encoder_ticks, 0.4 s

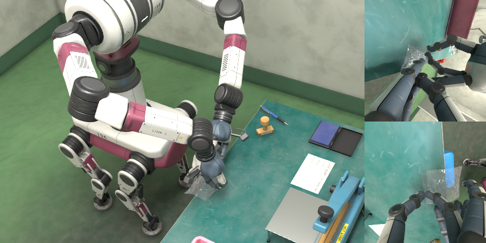R joints 114 43 54 80 -74 -58 -142, 652 -311 42, 6 8 -99, -99 13 -5, 0, tips 0 -9 146, 23 86 140, 0 7 149, -23 90 139. L joints 93 -3 69 64 -46 -13 130, 608 -264 57, 14 -84 -53, 9 -52 85, 0, tips 0 -22 138, 23 -9 156, 0 -32 157, -23 -9 155. Torso joints 146. Camera 1226 -1113 1268, -46 56 -69, 83 54 -12
3343,2532,2665,2956,1211,1385,430,0,0,-9,146,23,86,140,0,7,149,-23,90,139,3105,2010,2832,2774,1523,1896,3532,0,0,-22,138,23,-9,156,0,-32,157,-23,-9,155,146

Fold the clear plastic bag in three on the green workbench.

3342,2531,2665,2953,1210,1387,430,0,0,-2,143,23,86,141,0,-6,143,-23,92,137,3106,2015,2832,2779,1523,1896,3531,0,0,-31,129,23,-9,155,0,-22,157,-23,-10,155,146
